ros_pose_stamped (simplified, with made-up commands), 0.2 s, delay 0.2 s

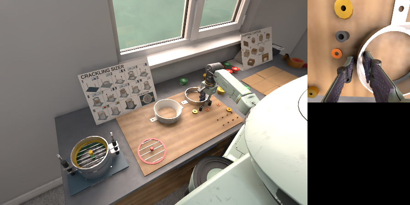R 678 -444 32, 0 0 -100, 100 5 0, 25. Base. Camera 180 211 736, 64 -35 -69, -48 -88 0
pose: {position: {x: 0.6776, y: -0.4442, z: 0.0320}, orientation: {x: 0.689, y: 0.724, z: 0.001, w: 0.001}}
gripper: {position: 0.0247}
base: {forward: 0.0000, left: 0.0000, turn_left: 0.000}

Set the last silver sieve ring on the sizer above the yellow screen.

pose: {position: {x: 0.6776, y: -0.4442, z: 0.0322}, orientation: {x: 0.692, y: 0.722, z: 0.001, w: 0.001}}
gripper: {position: 0.0000}
